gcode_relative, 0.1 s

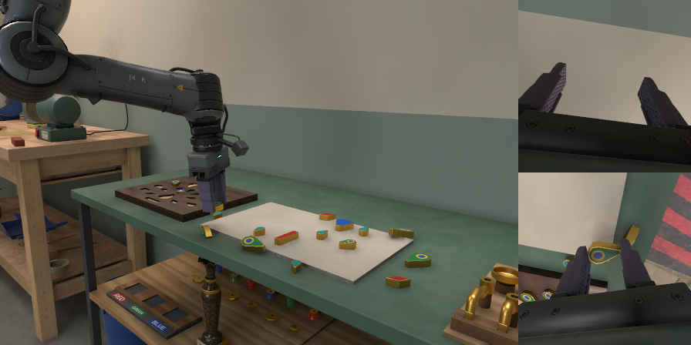R 253 -339 68, 12 -1 -99, -94 -33 -11, 40. L 413 245 339, 98 -3 -17, 4 100 4, 94. Base. Camera -305 -985 323, 72 66 -21, 68 -74 1

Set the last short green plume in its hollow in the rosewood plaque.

T1 G91 G1 X9.5 Y25.2 Z-0.5 A-0.2 B1.3 C3.4 S30.5
